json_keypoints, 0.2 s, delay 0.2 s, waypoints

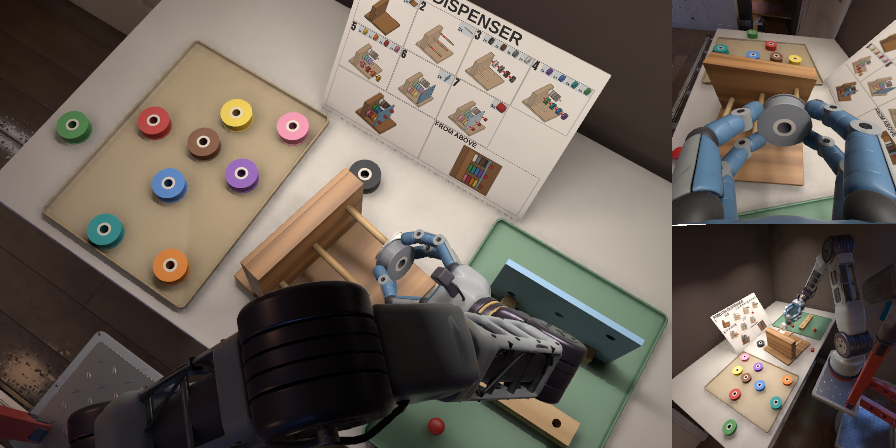R 718 -136 194, 18 86 -48, 98 -12 16, 42, tips 19 -28 146, 18 29 146, -18 28 146, -18 -28 146. Base. Camera 414 -245 1124, 30 22 -93, 57 -82 -1
{"arm": {"points": [696.4, -238.3, 252.0, 687.8, -132.0, 188.9, 748.3, -139.1, 198.8], "thumb": [18.7, -28.3, 146.3], "index": [18.4, 29.4, 146.2], "middle": [-18.4, 27.8, 146.0], "ring": [-18.4, -27.8, 146.0]}, "base": [0.0, 0.0, 0.000]}

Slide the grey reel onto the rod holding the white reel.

{"arm": {"points": [704.6, -285.7, 201.2, 705.9, -171.5, 157.2, 751.9, -178.7, 165.4], "thumb": [18.4, -14.6, 142.6], "index": [18.4, 8.7, 140.4], "middle": [-18.4, 8.8, 140.5], "ring": [-18.4, -8.5, 140.5]}, "base": [0.0, 0.4, 0.000]}
